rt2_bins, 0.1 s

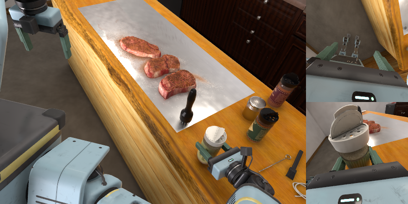R 343 -557 97, 75 63 -22, 64 -77 0, 61. L 364 -38 341, 0 0 -100, 0 -100 0, 110. Camera -96 -426 743, 65 10 -75, 23 -97 7

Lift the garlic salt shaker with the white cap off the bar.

0 128 128 137 128 128 128 137 128 128 128 128 128 128 0
